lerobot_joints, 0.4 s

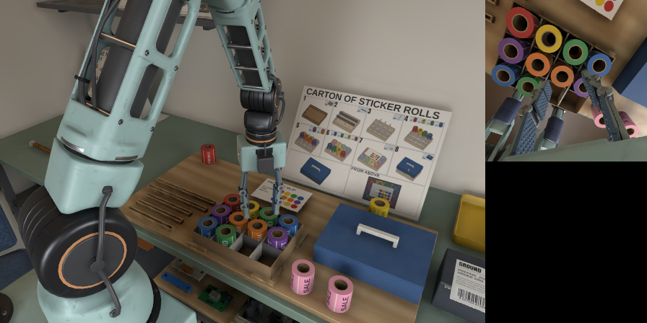R joints 16 27 19 120 -15 34 -30, 442 5 131, 0 0 -100, 70 -72 0, 57. Torso joints 380. Base. Camera -111 -341 664, 69 49 -53, 57 -82 -3
{"j1.pos": 16.1, "j2.pos": 27.2, "j3.pos": 19.5, "j4.pos": 120.4, "j5.pos": -15.4, "j6.pos": 34.5, "j7.pos": -30.1, "grip.pos": 42, "t1.pos": 380.0, "forward.pos": 0.0, "left.pos": 0.0, "turn_left.pos": 0.0}

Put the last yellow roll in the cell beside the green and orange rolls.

{"j1.pos": 21.2, "j2.pos": 35.5, "j3.pos": 17.9, "j4.pos": 104.7, "j5.pos": -15.2, "j6.pos": 41.7, "j7.pos": -37.0, "grip.pos": 44, "t1.pos": 380.0, "forward.pos": -0.1, "left.pos": -0.2, "turn_left.pos": 0.0}
